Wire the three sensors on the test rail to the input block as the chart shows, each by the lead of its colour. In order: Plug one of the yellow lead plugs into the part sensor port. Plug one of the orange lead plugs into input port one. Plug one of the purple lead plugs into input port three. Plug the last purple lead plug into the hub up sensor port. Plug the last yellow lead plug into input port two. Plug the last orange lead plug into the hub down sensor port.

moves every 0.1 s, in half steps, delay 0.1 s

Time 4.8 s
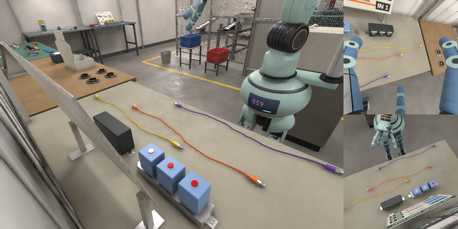C533 R508510411425565487478494597142t500418647i571541647m429541647e631446455

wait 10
B501497500
B502491500
B504483500
B506476500
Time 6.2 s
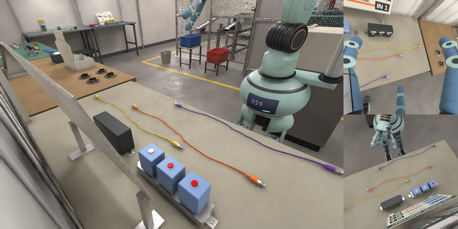C533 R506510412425565487478493597142t500418647i571541647m429541647e628446457

B507471500
B507470500
B506472500
B505478500
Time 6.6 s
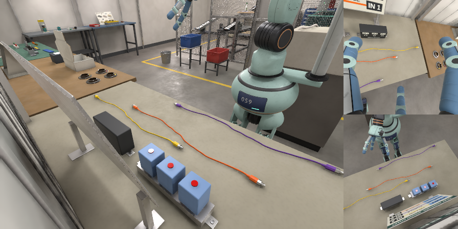C533 R492510420425565487477494597142t500418647i571541647m429541647e617446464

B503485500
hold
hold
hold
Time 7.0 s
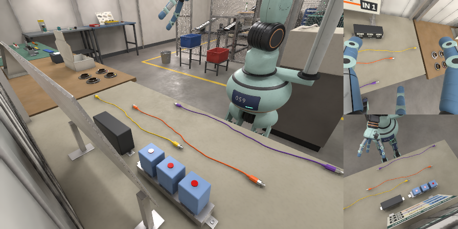C533 R491510421425565487477494597142t500418647i571541647m429541647e613446466

hold
hold
hold
hold
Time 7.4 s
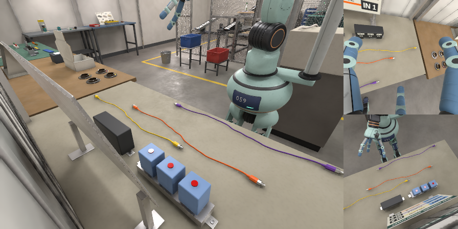C533 R490510421425565487477494597142t500418647i571541647m429541647e613446466

hold
R501502497501498502500t500511500i491495500m509495500
R500504494503494503500t500512500i490494500m510494500
R501506487506490504500t500511499i491495499m509495499
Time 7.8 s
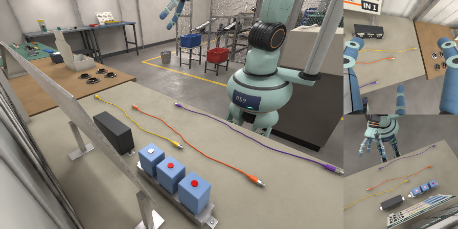C533 R490511421425564486476492597130t500427647i563536647m437536647e613446466

R503510480508486505500t500507499i491495499m509495499
R503516473510480509500t500506500i490495500m510495500
R502524467513474510500t500505500i489494500m511494500
R504534460513468510500t500506500i489494500m511494500
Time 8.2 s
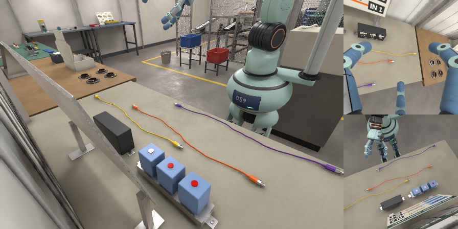C533 R491514415423561480463483591107t500436647i552530647m448530647e612446465

R504544455513466510500t500507500i490494500m510494500
R503554454507468506500t500508500i490494500m510494500
R503560452499470503500t500508500i490494500m510494500
R502566454496474500500t500509500i490494500m510494500
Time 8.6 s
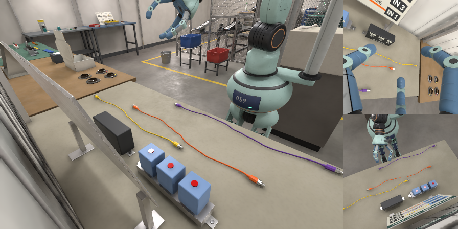C533 R492525405427558465443476579082t500445647i540523647m460523647e606447462

R502570456495476498500t500509500i490494500m510494500
R503574458499472498500t500511500i490494500m510494500
R502574461504466500500t500512500i490494500m510494500
R502576465506462500500t500512500i490494500m510494500
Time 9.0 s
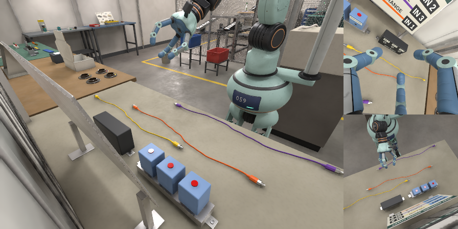C533 R492540395436559450428477565055t500458647i528516647m472516647e594449456

R502576467506460500500t500512500i490494500m510494500
R500574468506458500500t500512500i495497500m505497500
R499574470504458500500t500512500i496498500m504498500
R498574473502458499500t500503499i495497498m505497498
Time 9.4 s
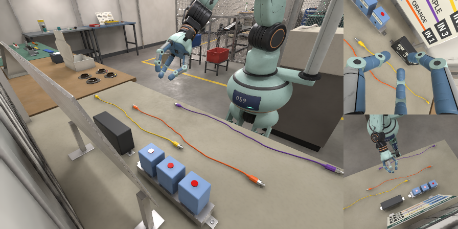C533 R493559387457562434410474535030t500475647i519511647m481511647e577454450

R498572473499458498500t500511495i483490491m517490491
R499568475497458499500t500503499i497498498m503498498
R498566479497458499500t500511497i490494495m510494495
R499562481495458498500t500498503i508505505m491505505
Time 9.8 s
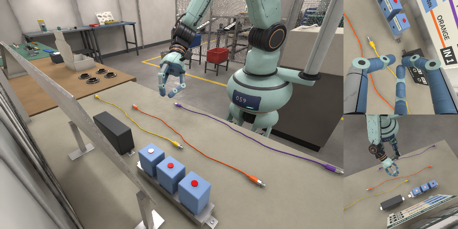C533 R494573381480561424403476506009t500483644i509505642m491505642e560465445

R499558481493458498500t500500501i501501501m499500501
R498554484492458501500t500496502i509505504m491505504
R496550484492458501500t500499501m495503502
R497546486492460501500t500499501
